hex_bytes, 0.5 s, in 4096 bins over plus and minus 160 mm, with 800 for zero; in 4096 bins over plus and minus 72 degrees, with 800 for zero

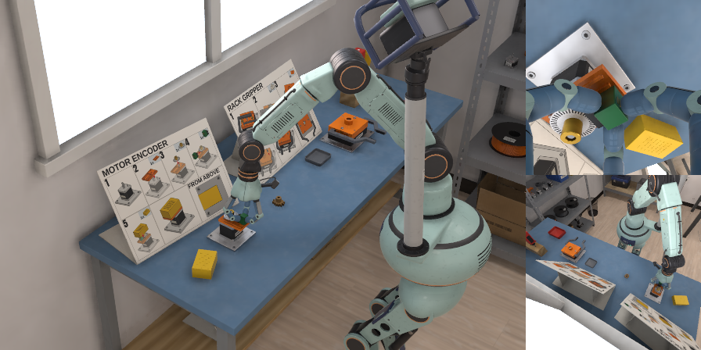R -37 1393 1715, -8 99 -10, -16 -11 -98, 20, tips 0 -20 132, 13 8 131, -16 9 132. Base. Camera 1479, 1 58 81, 100 -1 0

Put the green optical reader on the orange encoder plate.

7F68038168B68567FEF83800800800800800800800800800800800800
